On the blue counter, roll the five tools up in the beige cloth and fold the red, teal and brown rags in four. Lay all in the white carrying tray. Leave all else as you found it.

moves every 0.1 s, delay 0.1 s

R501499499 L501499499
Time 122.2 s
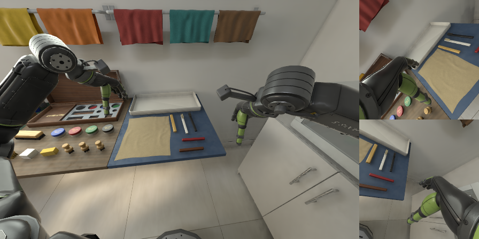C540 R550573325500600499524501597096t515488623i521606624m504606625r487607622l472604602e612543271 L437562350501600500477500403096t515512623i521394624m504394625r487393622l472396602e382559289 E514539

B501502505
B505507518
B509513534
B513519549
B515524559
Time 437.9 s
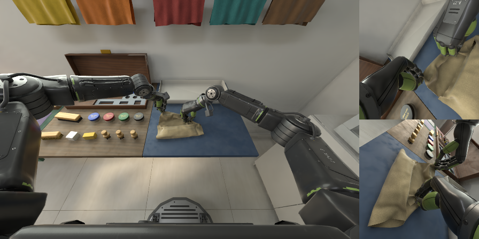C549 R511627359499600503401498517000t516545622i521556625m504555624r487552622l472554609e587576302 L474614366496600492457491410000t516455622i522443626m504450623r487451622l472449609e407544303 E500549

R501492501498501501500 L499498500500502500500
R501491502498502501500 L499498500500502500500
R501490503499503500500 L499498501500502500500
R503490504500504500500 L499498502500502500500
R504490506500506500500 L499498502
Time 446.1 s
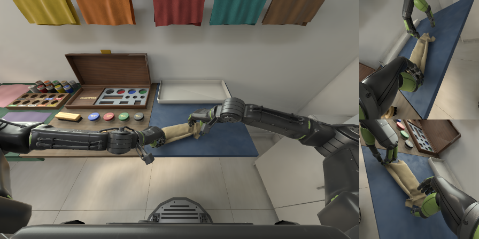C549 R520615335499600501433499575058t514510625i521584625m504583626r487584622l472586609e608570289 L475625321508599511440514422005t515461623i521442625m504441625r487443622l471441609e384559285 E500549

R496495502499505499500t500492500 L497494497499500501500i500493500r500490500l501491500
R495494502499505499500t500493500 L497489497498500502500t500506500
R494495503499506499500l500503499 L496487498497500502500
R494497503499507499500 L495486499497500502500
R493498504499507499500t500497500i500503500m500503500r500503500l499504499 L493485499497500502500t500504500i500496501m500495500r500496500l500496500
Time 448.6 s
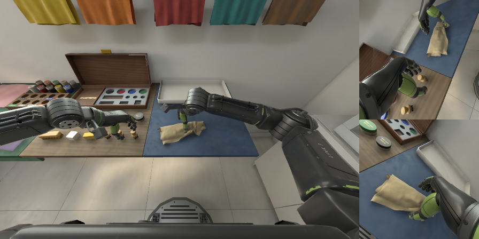C549 R504614341500599486476513596080t515499624i521594625m503594625r487595622l473594608e584571305 L444604322500600500443500418045t515483625i521423625m504423626r487422622l473420609e369546257 E500549

R516500493493498500500
R513500493495498500500
R511501493496499500500
R507502494
R505503495 L501499499
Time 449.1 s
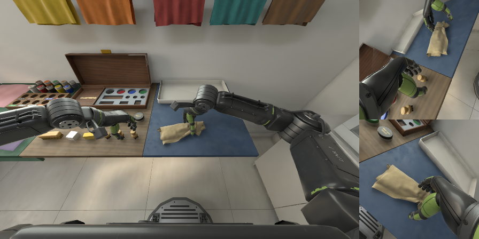C549 R511615338500597476474523594080t515499624i521594625m503594625r487595622l473594608e590571302 L443604322500600500443500418045t515483625i521423625m504423626r487422622l473420609e369546257 E500549

R503504495
R503504494
R503503492
R503502490
R503501489
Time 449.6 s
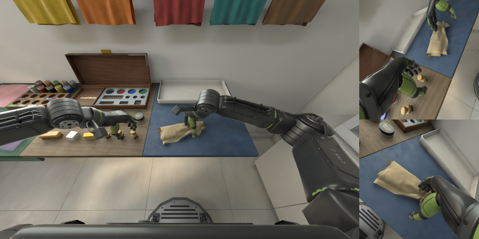C549 R512617334501597476474523594080t515499624i521594625m503594625r487595622l473594608e592573301 L443604322500600500443500418045t515483625i521423625m504423626r487422622l473420609e369546257 E500549

R502501489
R502502489
R502503490
R503505491
R503506491e505500497
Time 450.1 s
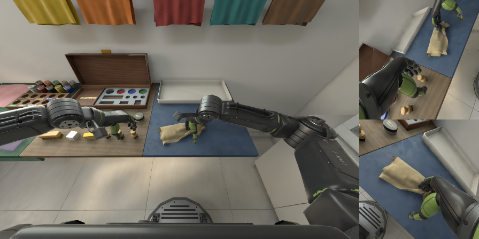C549 R513618329501597476474523594080t515499624i521594625m503594625r487595622l473594608e594574299 L443604322500600500443500418045t515483625i521423625m504423626r487422622l473420609e369546257 E500549

R503506491
R502506492
R502506492
R503505492
R503504491
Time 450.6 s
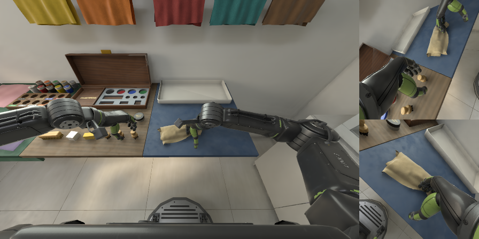C549 R514622325501597476474523594080t515499624i521594625m503594625r487595622l473594608e596575298 L443604322500600500443500418045t515483625i521423625m504423626r487422622l473420609e369546257 E500549

R503503491
R503502492
R502501491
R503500488
R504499485
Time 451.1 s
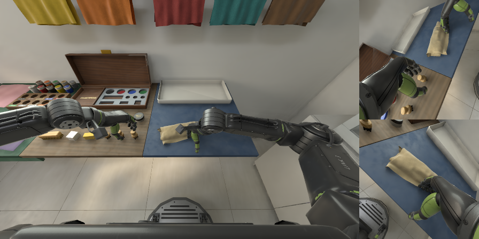C549 R515624320501597476474523594080t515499624i521594625m503594625r487595622l473594608e597577296 L443604322500600500443500418045t515483625i521423625m504423626r487422622l473420609e369546257 E500549

R504499485
R503499487
R502495491
R501491495
R501488497
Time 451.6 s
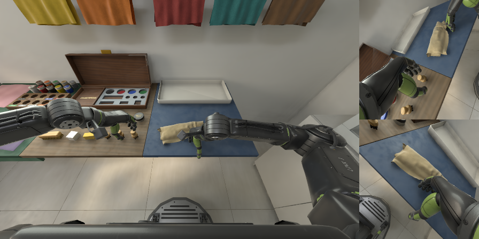C549 R517623314501597476474523594080t515499624i521594625m503594625r487595622l473594608e599577295 L443604322500600500443500418045t515483625i521423625m504423626r487422622l473420609e369546257 E500549

R501488497
R501491498
R500496499
hold
hold
R497496503502500500500t500495500i500505500m501505500r500505500l499506497
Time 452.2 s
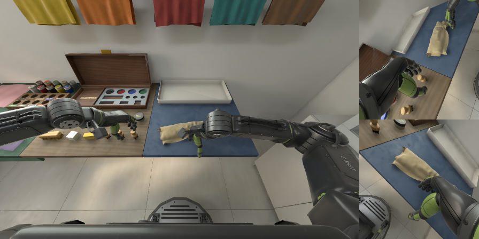C549 R517619314501597476474524594080t515499624i521594625m503594625r487595622l473594608e599575295 L443604322500600500443500418045t515483625i521423625m504423626r487422622l473420609e369546257 E500549

R494493507503501500500
R491491511504502500500
R490491513505502500500
R489492514505501500500
R489494516506501500500
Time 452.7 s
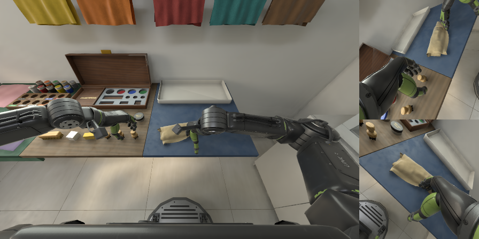C549 R513616319500598481476518595090t515494624i521599625m504599625r487599622l473596607e595575299 L443604322500600500443500418045t515483625i521423625m504423626r487422622l473420609e369546257 E500549

R488497517506502500500
R487499520506502500500e485497509
R485501524506501500500
R485501526506501500500
R486502525506502500500
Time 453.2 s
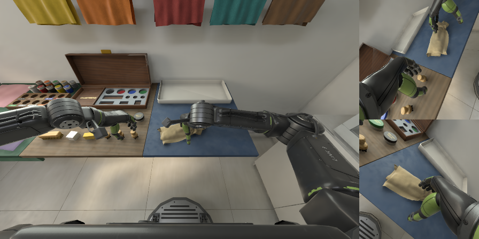C549 R505615330500600492478508597090t515494624i521599625m504599625r487600622l473596606e587573303 L443604322500600500443500418045t515483625i521423625m504423626r487422622l473420609e369546257 E500549

R487502522505501501500
R490503517504501501500
R494503512503501500500
R497505506
R500507502
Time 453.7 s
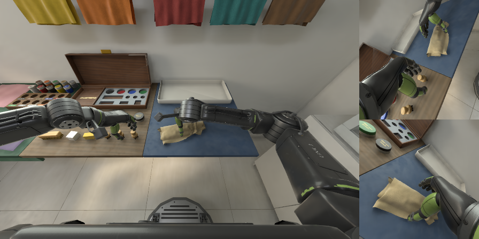C549 R499617342500600499480501598090t515494624i521599625m504599625r487600622l473596606e580575306 L444604322500600500443500418045t515483625i521423625m504423626r487422622l473420609e369546257 E500549

R501509500
R501511500
R500512500
R500511500
R501509500
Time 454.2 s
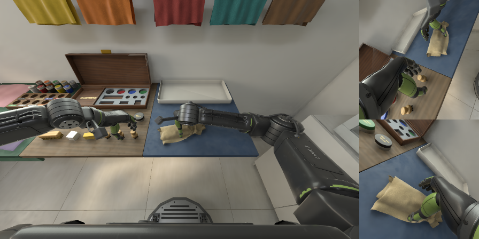C549 R498623343500600500480500598090t515494624i521599625m504599625r487600622l473596606e579578305 L444604322500600500443500418045t515483625i521423625m504423626r487422622l473420609e369546257 E500549

R501507499e502501499
R501503499
hold
hold
R501500499t500505500i500495500m500495500r500496500l500499501
hold
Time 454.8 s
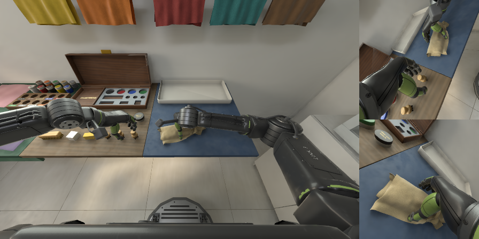C549 R498626343500600500480500598090t515494624i521599625m504599625r487600622l473596606e579579305 L444604322500600500443500418045t515483625i521423625m504423626r487422622l473420609e369546257 E500549

R501500499t500505500i500496500r500496500
R501500499t500504500m500498500r500493500l500496502
Rt500504500i500496500m500495501r500496500l500499501
Rt500505500i500495500m500494501r500496500l500497501
Rt500505500i500495500r500496500l500496501
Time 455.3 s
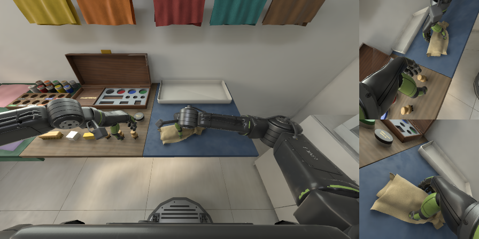C549 R498627343500600500480500598076t515502624i521593625m504592625r487591622l473593608e579579304 L444604322500600500443500418045t515483625i521423625m504423626r487422622l473420609e369546257 E500549

Rt500505500i500495500m500495500r500496500l500492501
Rt500505500i500495500m500495500r500496500l500493501
Rt500504500i500495500m499495500r500495500l500495500
Rt500504500i500495500m499495500l500496500
Rt500504500i500495500m500495500r500495500l500496500
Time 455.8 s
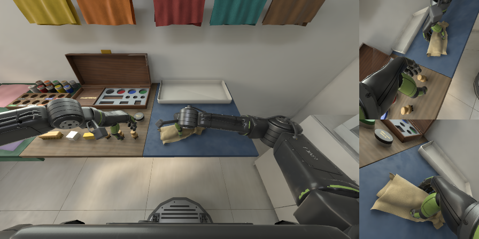C549 R498627343500600500480500598061t515509624i521584625m504584626r487585622l473583609e579579304 L444604322500600500443500418045t515483625i521423625m504423626r487422622l473420609e369546257 E500549

Rt500504500i500495500m500494500r500495500l500496500
Rt500505500i500495500m500494499r500495500l500496500
Rt500501500i500495500m500494499r500495500l500496500
Ri500495500m500494499r500495500l500496500
Rt500501500i500495500r500494500l500496500
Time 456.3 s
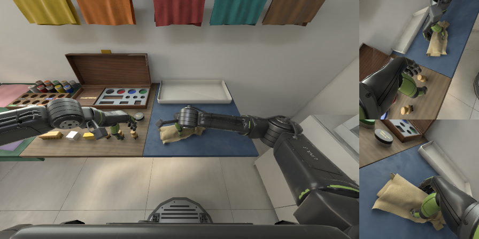C549 R498627343500600500480500598056t515509624i521579626m504579626r487578622l473577609e579579304 L444604322500600500443500418045t515483625i521423625m504423626r487422622l473420609e369546257 E500549

Rt500501500i500494500m500495500r500494500l500496500
Ri500494500m500495500r500494500l500495500
Rt500502500i500494500m500495500r500494499l500495500
Ri500493499m500494499r500493499l500495500
Rt499503500i500493499m500494499r500493499l500495500
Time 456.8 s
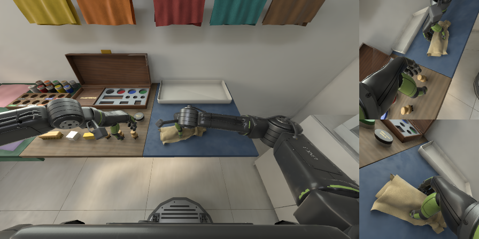C549 R498627343500600500480500598055t516504624i521574626m504573626r487572622l473570609e579579304 L444604322500600500443500418045t515483625i521423625m504423626r487422622l473420609e369546257 E500549

Ri500493499m500494499l500495500
Rt499504501i500494500m500495500r500494500l500495500
Rt499504500i500494500m500495500r500494500l500495500
Rt499504501i500494500m500494500r501494500l500495500
Rt500503500i500492499m500494499r501493499l500495500
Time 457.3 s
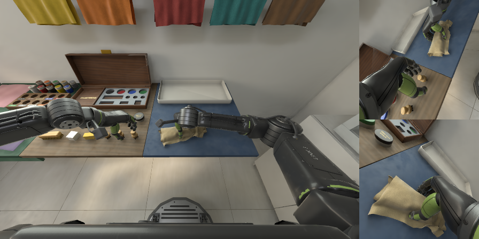C549 R498626343500600499480501598053t515500624i521569626m504567626r487566622l472562609e579579305 L444604322500600500443500418045t515483625i521423625m504423626r487422622l473420609e369546257 E500549

Ri500492499m501493499r501492499l500495500
Rt499503500i500492499m501493499r500492499l500494500
Ri500498499m500494499r500493499l500494500
Rm500494499r500493499l500494500
Rm500494499r500493499
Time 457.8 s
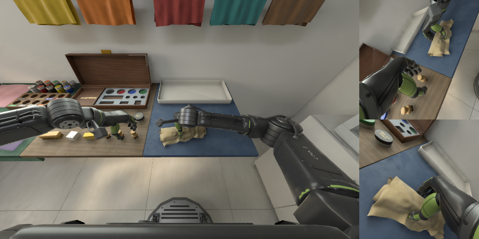C549 R498626343500600499480501598048t516498624i521563626m504561626r487558622l472553610e579579305 L444604322500600500443500418045t515483625i521423625m504423626r487422622l473420609e369546257 E500549

Rm500494499r500498499
Rt500506501i500499500m500498499l500505500
Rt500513501i500496499m500497498r501500499l501508500
Rt500520501i499493498m501495497r501497499
Rt500522500i499492497
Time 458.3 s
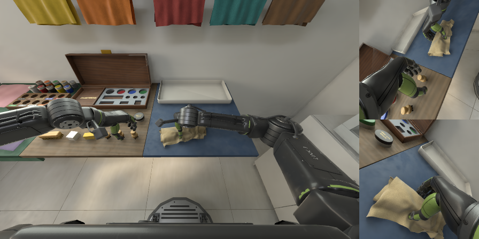C549 R498626343500600499480501598047t515498624i521562625m504559626r487556622l472554609e579579305 L444604322500600500443500418045t515483625i521423625m504423626r487422622l473420609e369546257 E500549

Rt500521500m500494498l500500499
Rt500521500i500492498m500493498l500499500
Rt500520499i500490499m500491498l500496500
R501505499t501517498i500488498m501489498l500492500
Rt501520497i499486497m501487497
